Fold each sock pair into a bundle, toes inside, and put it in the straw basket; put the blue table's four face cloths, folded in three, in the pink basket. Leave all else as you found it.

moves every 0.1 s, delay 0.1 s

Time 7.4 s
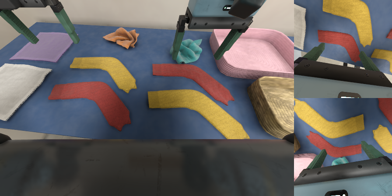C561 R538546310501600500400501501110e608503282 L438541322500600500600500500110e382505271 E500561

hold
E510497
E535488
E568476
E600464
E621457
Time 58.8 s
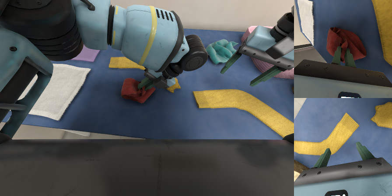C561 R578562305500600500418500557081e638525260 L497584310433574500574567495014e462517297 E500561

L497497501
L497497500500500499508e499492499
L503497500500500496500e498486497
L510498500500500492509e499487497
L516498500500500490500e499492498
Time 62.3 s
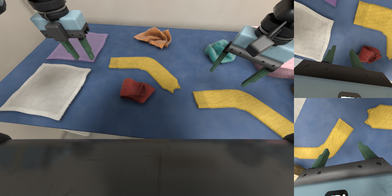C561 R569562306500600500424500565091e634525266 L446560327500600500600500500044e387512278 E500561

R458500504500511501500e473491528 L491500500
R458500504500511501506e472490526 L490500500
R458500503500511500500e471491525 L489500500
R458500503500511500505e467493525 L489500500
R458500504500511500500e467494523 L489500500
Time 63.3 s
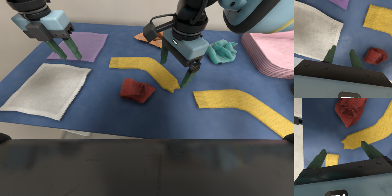C561 R523563311500600499458501591110e599517292 L434560328500600500600500500044e380514273 E500561

R459507502500514501500 L488500500
R459509502500513501500 L487500500
R460511503500513500500e461500508 L487500500
R460512503500513500500e460500506 L487500500
R459512502500513501500e461501504 L487500500e495499493
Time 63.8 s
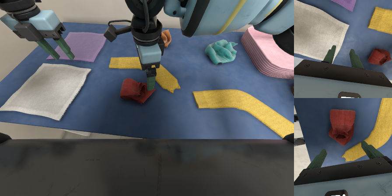C561 R501567312501600499482501598110e579517299 L427560328500600500600500500044e377515270 E500561

R462512502500513501500 L487500500
R477507501501508500500 L492499500
R492503500
hold
hold
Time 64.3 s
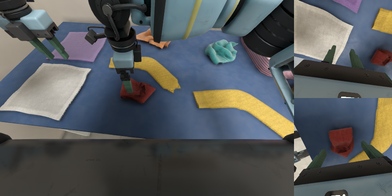C561 R488571313501600500497500600110e564518300 L423559328500600500600500500044e375515267 E500561

R500507498
R499515495500501500500
R499519495
R499518496500501501500
R500517498
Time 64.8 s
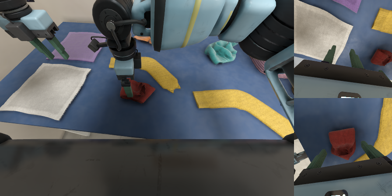C561 R488577311500600500498500600110e564520300 L423559328500600500600500500044e375515267 E500561

R500516500
R500516500
R500516500
R500515500
R500515500
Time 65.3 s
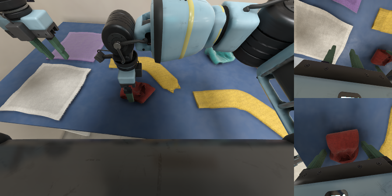C561 R488586311500600500498500600110e564525301 L423559328500600500600500500044e375515267 E500561

R500514500
R500512500
R500508499
hold
hold
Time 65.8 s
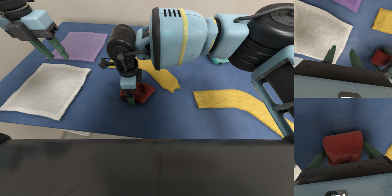C561 R488592311500600500498500600110e564529301 L423559328500600500600500500044e375515267 E500561

hold
R500500500500500500497
hold
R500500500500500500497
hold
R500500500500500500497
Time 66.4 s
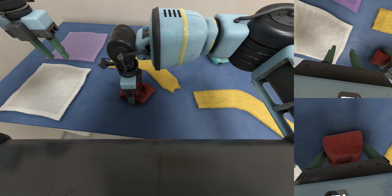C561 R488592311500600500498500600104e564529301 L423559328500600500600500500044e375515267 E500561

hold
R500500500500500500497
hold
R500500500500500500497
hold
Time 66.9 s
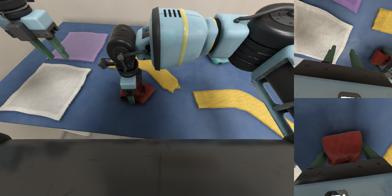C561 R488592311500600500498500600095e564529301 L423559328500600500600500500044e375515267 E500561

R500500500500500500497
hold
R500500500500500500497
hold
hold
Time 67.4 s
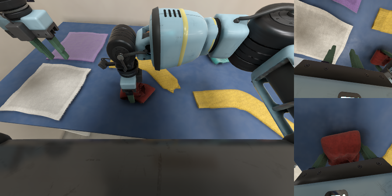C561 R488592311500600500498500600089e564529301 L423559328500600500600500500044e375515267 E500561

hold
R500500500500500500497
hold
R500500500500500500497
hold
R500500500500500500497
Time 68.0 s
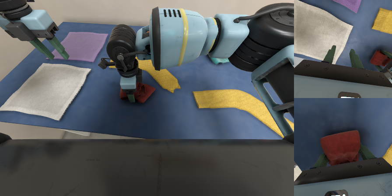C561 R488592311500600500498500600083e564529301 L423559328500600500600500500044e375515267 E500561

hold
hold
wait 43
R500500500500500500497
hold
R500500500500500500497
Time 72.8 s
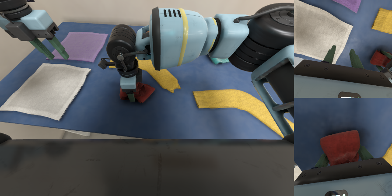C561 R488592311500600500498500600077e564529301 L423559328500600500600500500044e375515267 E500561

hold
R500500500500500500497
hold
R500500500500500500497
hold
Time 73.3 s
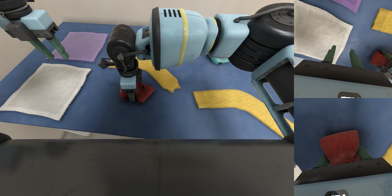C561 R488592311500600500498500600069e564529301 L423559328500600500600500500044e375515267 E500561

hold
hold
R500500500499500500497
hold
R500500500500500500497
hold
